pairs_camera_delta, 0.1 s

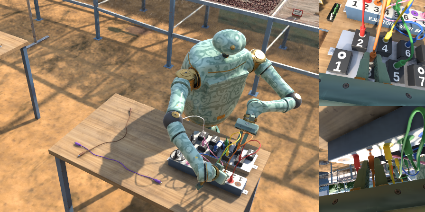R 294 315 1682, 52 19 83, -71 -45 55, 12. L 408 194 1851, -41 90 -14, -87 -33 38, 12. Base. Camera 1341, 4 -79 -61

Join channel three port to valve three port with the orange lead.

R: position x=+0 y=+8 z=+7 grip=-12 | L: position x=-1 y=+8 z=+7 grip=-11 | base forward=+0 left=+0 turn_left=+0.0
